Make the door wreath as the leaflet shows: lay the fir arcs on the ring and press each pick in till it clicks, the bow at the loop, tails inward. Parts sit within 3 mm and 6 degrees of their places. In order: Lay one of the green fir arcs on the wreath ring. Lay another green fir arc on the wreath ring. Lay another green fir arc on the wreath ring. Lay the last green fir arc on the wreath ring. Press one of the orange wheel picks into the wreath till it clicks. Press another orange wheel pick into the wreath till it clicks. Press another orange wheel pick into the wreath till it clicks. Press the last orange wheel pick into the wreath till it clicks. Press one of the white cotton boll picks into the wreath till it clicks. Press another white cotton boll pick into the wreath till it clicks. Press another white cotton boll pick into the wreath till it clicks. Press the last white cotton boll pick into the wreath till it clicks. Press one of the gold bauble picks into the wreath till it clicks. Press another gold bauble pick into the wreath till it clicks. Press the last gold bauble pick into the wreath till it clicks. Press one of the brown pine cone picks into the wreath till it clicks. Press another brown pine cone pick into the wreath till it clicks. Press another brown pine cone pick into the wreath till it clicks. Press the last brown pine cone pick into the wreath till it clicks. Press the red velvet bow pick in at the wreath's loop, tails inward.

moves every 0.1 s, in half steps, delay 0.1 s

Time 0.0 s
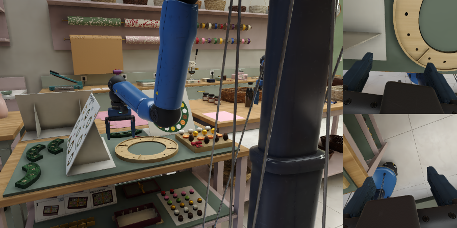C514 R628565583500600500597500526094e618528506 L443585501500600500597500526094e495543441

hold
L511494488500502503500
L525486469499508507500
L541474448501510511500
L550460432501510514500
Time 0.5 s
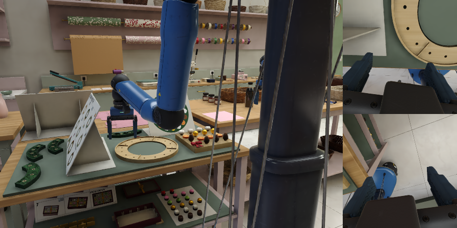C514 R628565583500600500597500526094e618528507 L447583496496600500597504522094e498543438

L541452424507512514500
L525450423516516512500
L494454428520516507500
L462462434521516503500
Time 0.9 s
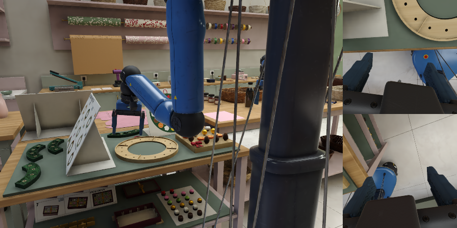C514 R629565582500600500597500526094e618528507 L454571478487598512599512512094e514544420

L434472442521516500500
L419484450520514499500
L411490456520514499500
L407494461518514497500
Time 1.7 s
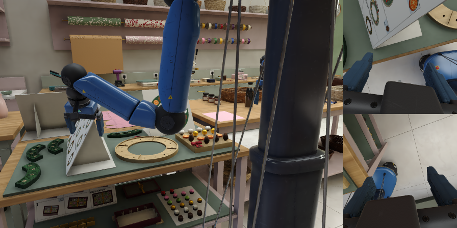C514 R628565583500600500597500526094e618528507 L419565461495591541600507495094e498544429

L398496482519512493500
L396496488519512493500
L396494497518514495500
L398492504518514492500
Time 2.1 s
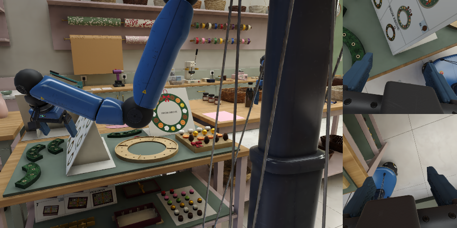C514 R628565583500600500597500526094e618528507 L397565457505584554599503485094e474538427

L403490510518512492500
L412488515517512493500
L423486515514510493500
L437482508511508496500
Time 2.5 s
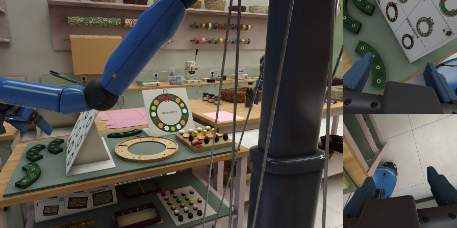C514 R628565583500600500597500526094e618528507 L374562460518574565597499474094e444519425

L455482500510506501500
L477488499507504501500
hold
hold
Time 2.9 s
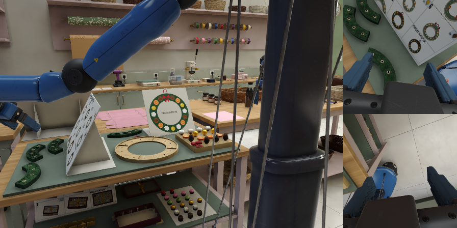C514 R628565583500600500597500526094e618528507 L368559460521570568596500471094e436511424

hold
hold
hold
B500502497
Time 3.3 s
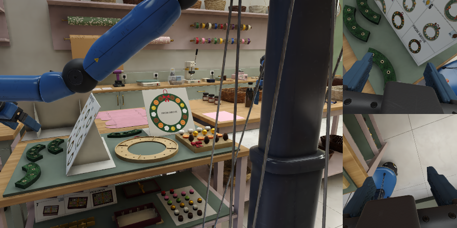C514 R628565583500600500597500526094e618528507 L368559460520570568596500471094e436511424

B498508489
B496515479
L497502497 B495522469
B495529460
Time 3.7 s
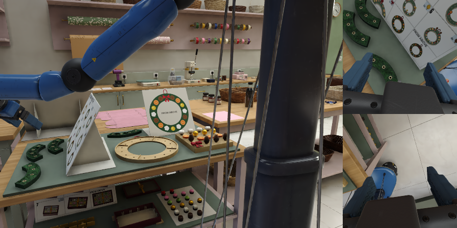C514 R633565576500600500598500520094e617528500 L366559469524570567594501465094e431511429

B494536452
B493540445
B492543440
B492545437
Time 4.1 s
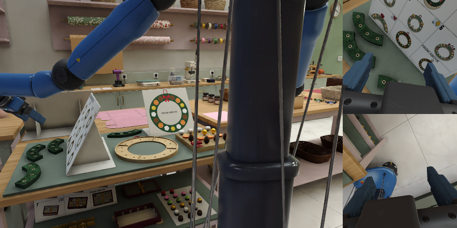C514 R639565559500600500600500506094e615528489 L360560490534570563588500453094e421511439

B492547435
B492546435
B492545438
B493542442
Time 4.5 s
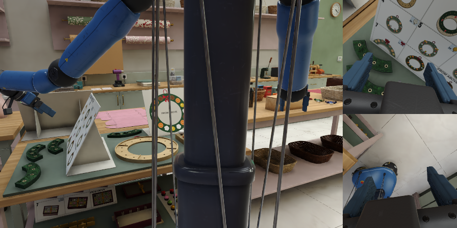C514 R646565533500600500599500486094e608528469 L359559520545570555577500436094e408511459

B493538447
B494532454
B495526463
B496520472
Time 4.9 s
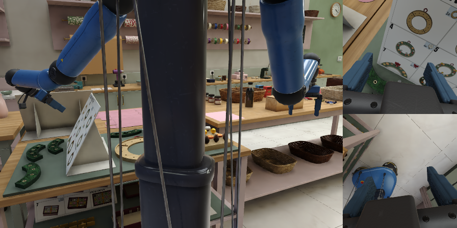C514 R646565513500600500596500471094e599528455 L361560544553570547566500425094e401511477

B497512483
B499505493
hold
hold
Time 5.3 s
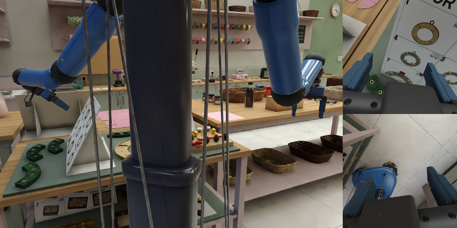C514 R646565507500600500594500467094e596528450 L362560551555570545563500422094e399511483

hold
hold
hold
L494510497494494501500
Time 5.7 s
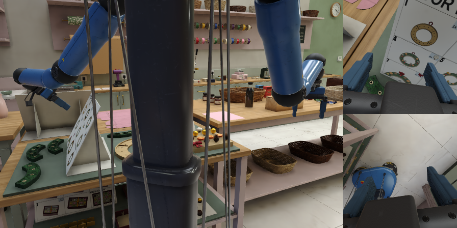C514 R647565507500600500594500467094e596528450 L363559551555570545563500422094e399511483

L491522495488486502500
L489530494483478504500
L485536494481474504463
L483540492481472506500
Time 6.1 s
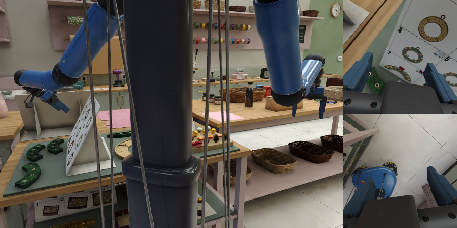C514 R647565507500600500594500467094e596528450 L361565550548576544572494431094e400513483

L481542490481470506500
L479542491481470506500
L481540491483470506500
L483538492485468506500
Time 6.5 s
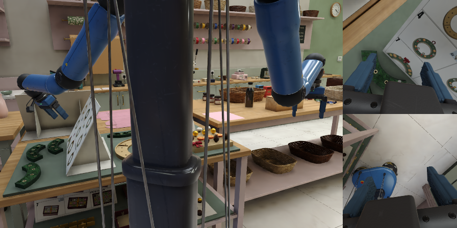C514 R647565507500600500594500467094e596528450 L356574548536584542586489450074e403516482

L483538492485468506500
L485538492487468506500
L485536494487468506500
L485536494489466505500
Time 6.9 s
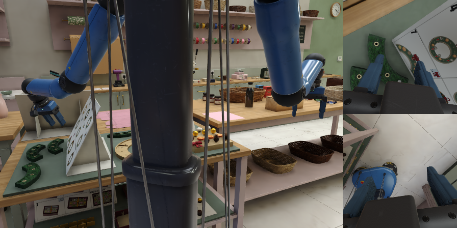C514 R647565507500600500594500467094e596528450 L353584546520590539597489477057e407520480

L485534494491466507500
L487534492491466507500
L487530494493466507500
L487530494493466507500
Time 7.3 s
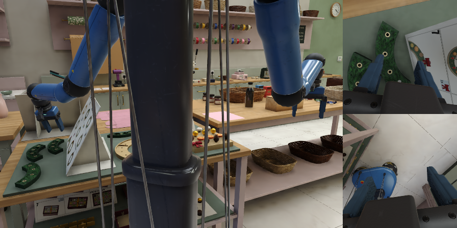C514 R647565507500600500594500467094e596528450 L349591545506593537600493504057e411524479

L487532494495466507500
L487532494497466506500
L489534494497468506500
L491530495499474506500
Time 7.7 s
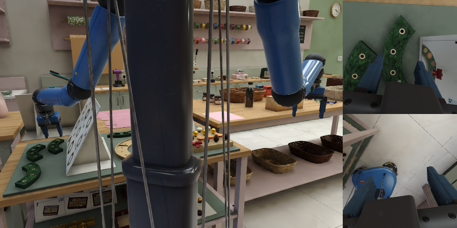C514 R647565507500600500594500467094e596528450 L346598544492594533596497529057e414526479

L495526495499482504500
L496514498500490502500
hold
hold
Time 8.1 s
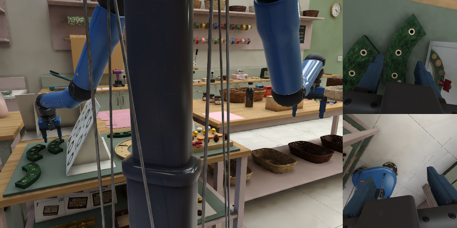C514 R647565507500600500594500467094e596528450 L345602543488594532593499537057e415526479

L494508499498500502500
L488518498
L490524499
L496526498
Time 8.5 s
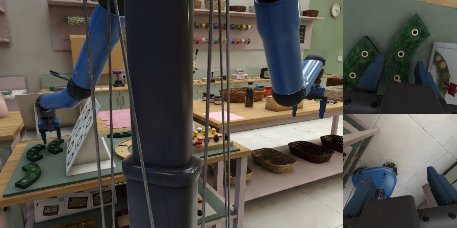C514 R647565507500600500594500467094e596528450 L344604543487594532593500537057e414525480

L498522498
L498512500
hold
hold
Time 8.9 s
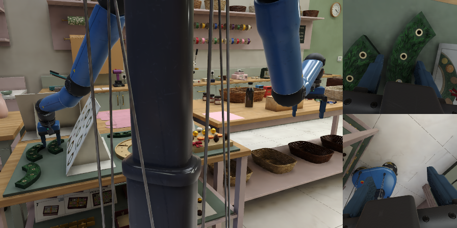C514 R647565507500600500594500467094e596528450 L343608543487594532593501537057e411523481

hold
L502504500500500498460
L502504500500500498460
L502504498500500500460
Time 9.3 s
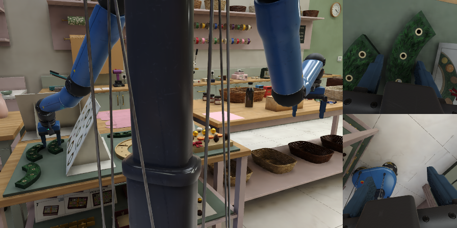C514 R647565507500600500594500467094e596528450 L344608543487594532593500538050e411523481

L500504500500500500460
L500500500498500500490
L500482500498500500490
L500460500500500500490
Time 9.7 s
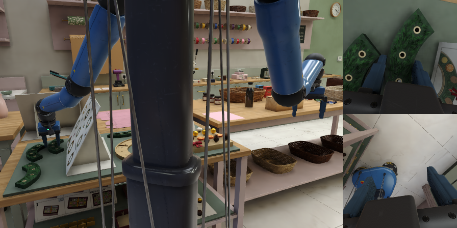C514 R647565507500600500594500467094e596528450 L344607543487594531593500537048e412524481

L500452500
L500458498
L500474500
L500492500
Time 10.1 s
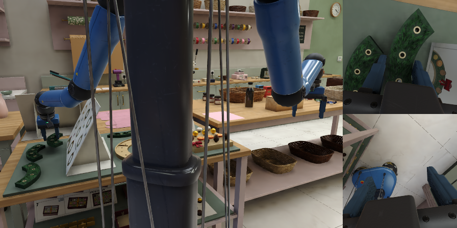C514 R647565507500600500594500467094e596528450 L344599543487594532593501538048e415526479

hold
hold
hold
hold
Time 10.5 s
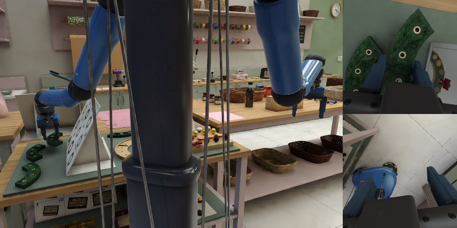C514 R647565507500600500594500467094e596528450 L344599543487594531593500538048e415526479

hold
hold
L517476496501508496500
L531450494503516492500
L534428486512520487500
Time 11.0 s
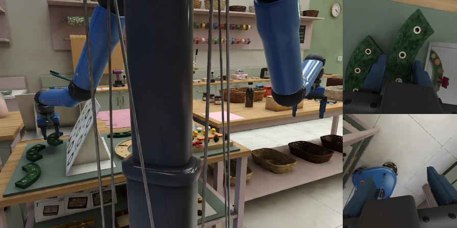C514 R647565507500600500594500467094e596528450 L345597543489594532594499535048e416527478

L533412478518520482500
L528404473523520479500
L524404473525518477500
L526404473527516477500
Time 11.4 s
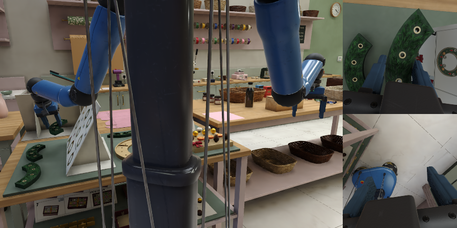C514 R647565507500600500594500467094e596528450 L352579539504590544597485521048e418531472

L534404474529514478500
L544402475531512480500
L551400476531512482500
L561404480528512485500
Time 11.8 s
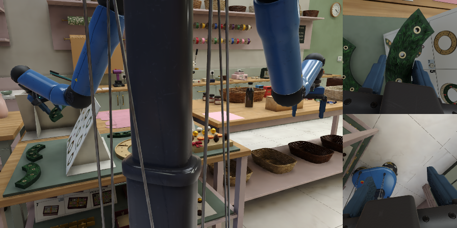C514 R647565507500600500594500467094e596528450 L359558533522577560594468506048e417532466

L571410483526510487500
L578418488521510491500
L586426491519510496500
L591436496516508500500
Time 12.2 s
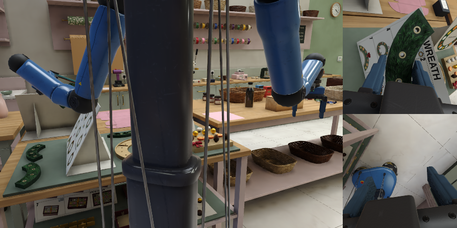C514 R647565507500600500594500467094e596528450 L374538529533562571591460493048e422535461

L597444498514508502500
L602454503511510507500
L606466508507510511500
L608480510504510515500
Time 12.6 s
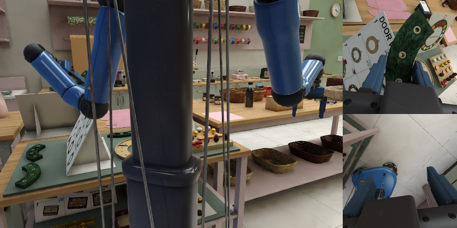C514 R647565507500600500594500467094e596528450 L395526529535556575592464483048e433540458

L607490514500512518500
L605504518495514522500
L602518519493516525500
L596534520490520527500
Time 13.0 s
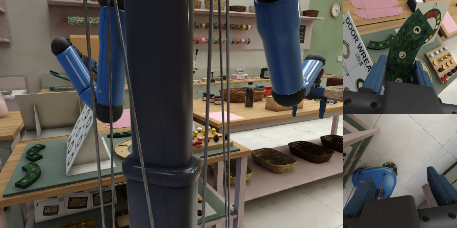C514 R647565507500600500594500467094e596528450 L418524532533562572594477476048e446543456

L588546521488520527500
L576556522487522525500
L564564520485524524500
L554572521485524522500
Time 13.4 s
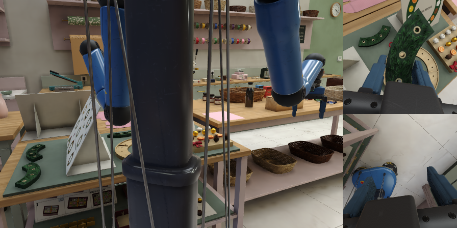C514 R647565507500600500594500467094e596528450 L437534537529574561593494463048e455544453

L548580518483524522500
L540586517483526520500
L534590517484528518500
L528596516484530514500
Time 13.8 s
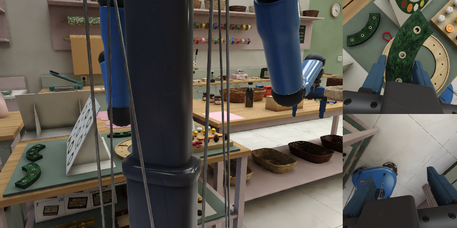C514 R647565507500600500594500467094e596528450 L448552541526585545584503446048e457544452

L525600513484530512500
L523604511487530508500
L523604509491528507500
L525602507493526505500
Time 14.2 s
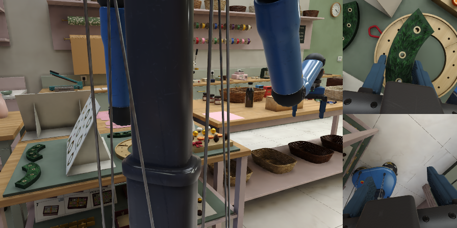C514 R647565507500600500594500467094e596528450 L454574545526592528569503427048e457544454

L528596506496524503500
L526574503498518500500
L522550501500510498500
L512526500
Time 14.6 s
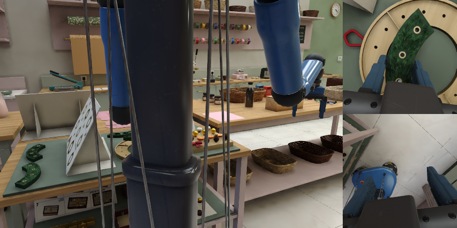C514 R647565507500600500594500467094e596528450 L460595546528594520554501416048e458544456

L504508499500502500500
hold
hold
L486500514
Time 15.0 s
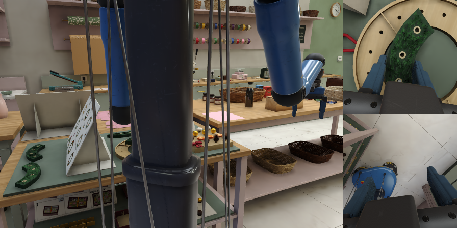C514 R647565507500600500594500467094e596528450 L462598546529594519552501415048e458544456

L472502533500500502500
L460506547
L455510553500500500500
L464514542
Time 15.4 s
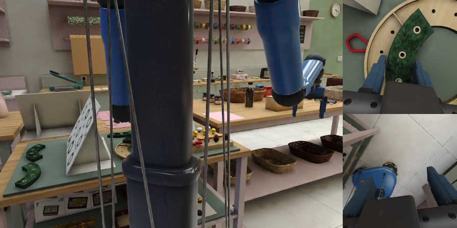C514 R647565507500600500594500467094e596528450 L457599552529594519552501415048e456543463

L479516525
L491510509502500500500
L498502502
hold
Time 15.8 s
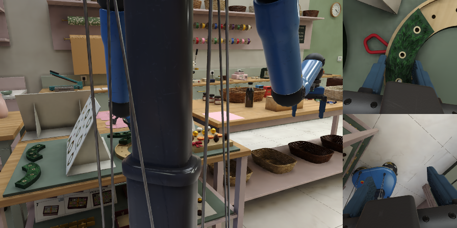C514 R647565507500600500594500467094e596528450 L451603559529594519552501415048e453541470

hold
L500500500
L500504502500498498500
L500508502
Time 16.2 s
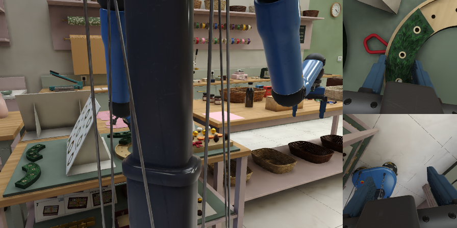C514 R647565507500600500594500467094e596528450 L451603559529594520552502415048e453541470

L500510500
L500510498
L500510500
hold
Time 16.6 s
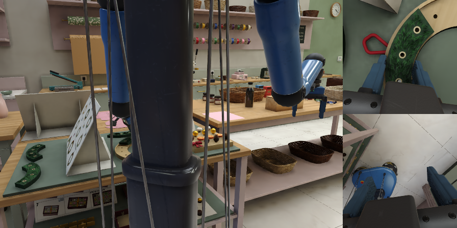C514 R647565507500600500594500467094e596528450 L451604559530593520553501415048e453541470

L500504502
hold
hold
L500504500502500502510
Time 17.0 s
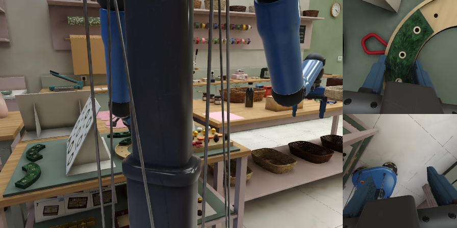C514 R647565507500600500594500467094e596528450 L451605559530593519553500415048e453541470

hold
hold
hold
hold
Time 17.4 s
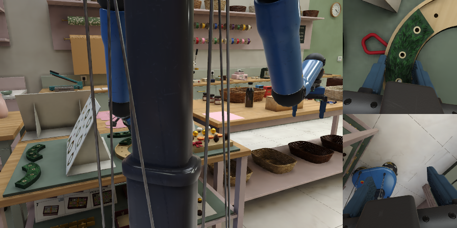C514 R647565507500600500594500467094e596528450 L451605559530593519553501415053e453541470

L500500502
L500494500
L500476500
L498462504
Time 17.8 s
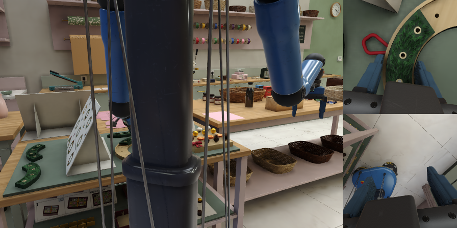C514 R647565507500600500594500467094e596528450 L451604559529594520553502415058e453541470

L486466532498496500500
L472480563496494498500
L461494582496492498500
L458502589498490500500
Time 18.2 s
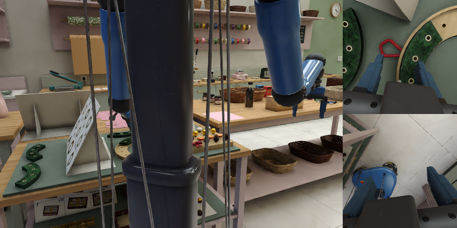C514 R647565507500600500594500467094e596528450 L447599568530594519555500417058e451539477

L458504591498490502500
L461504586500492502500
L469506565502494502500
L480510542
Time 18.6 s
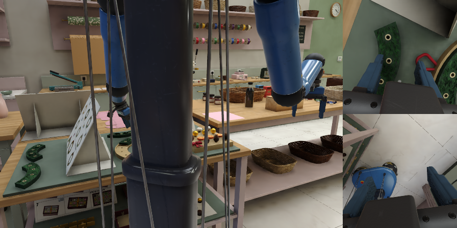C514 R647565508500600500594500467094e596528450 L438600587528594520561499421058e444527499

L490508519
hold
L500500500
hold
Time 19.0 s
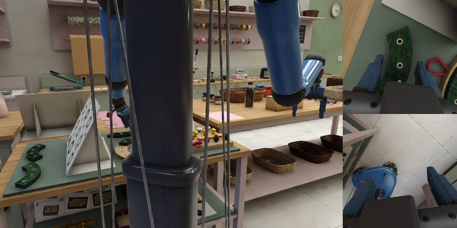C514 R647565507500600500594500467094e596528450 L437602591527594521561499421058e442520506

hold
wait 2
L502510496
L505520495
L504524497502500500500
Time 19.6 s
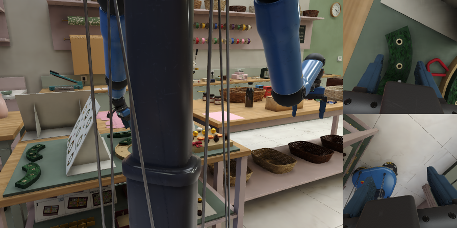C514 R647565507500600500594500467094e596528450 L437603590527594521561499421058e442520506

L502524500
L500520500
L500512500
L498506500
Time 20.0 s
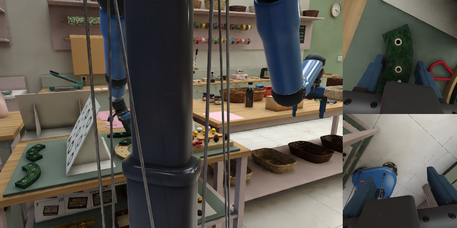C514 R647565507500600500594500467094e596528450 L437608590527594521561500421058e441518509

hold
hold
L500498498500500502460
L500500498500500502460
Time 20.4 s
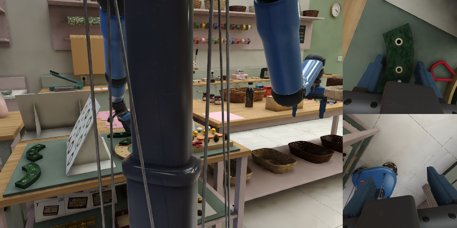C514 R647565507500600500594500467094e596528450 L437608590527594521561500421058e441517509

L500500500500500500460
hold
L500498500500500500460
L500500498500500500490
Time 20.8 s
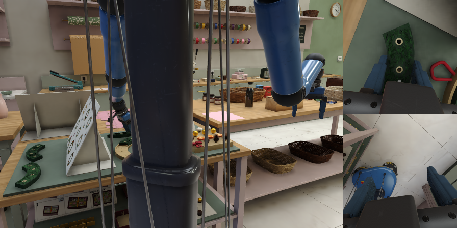C514 R647565507500600500594500467094e596528450 L437608590527594521561501421045e441518509

L500496500500500500490
L500478500500500500490
L500458500
L500454498
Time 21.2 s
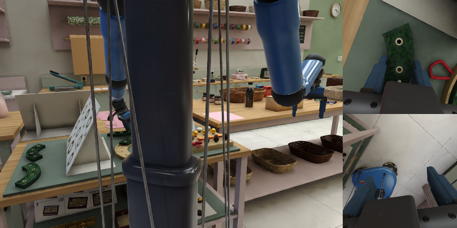C514 R647565507500600500594500467094e596528450 L437605591526594521561501421045e442519508

L500460498
L500476498
L500492500
hold
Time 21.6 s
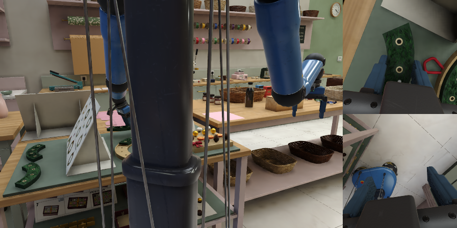C514 R647565507500600500594500467094e596528450 L437598590526594521561501421045e443523503

hold
L513494479500498500500
L528490453
L539490428500496500500
